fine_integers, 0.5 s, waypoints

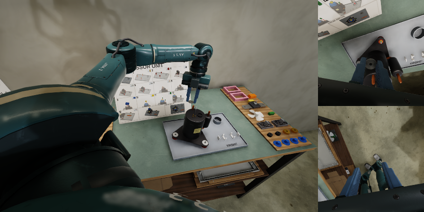R 366 -329 278, -1 0 -100, -57 -82 1, 48. L 520 323 169, -16 -8 -98, 46 -89 0, 23. Base. Head 48 41. Camera 85 63 554, 50 56 -66, 75 -67 0
36604,-32874,27825,29920,-9446,-101,4759,52042,32298,16892,30026,7308,-2648,2306,0,0,0,8426,7206

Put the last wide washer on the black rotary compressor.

36628,-32892,27803,29925,-9449,-113,4759,54117,30198,8957,29863,7782,-2641,0,5,-2,0,8423,7206
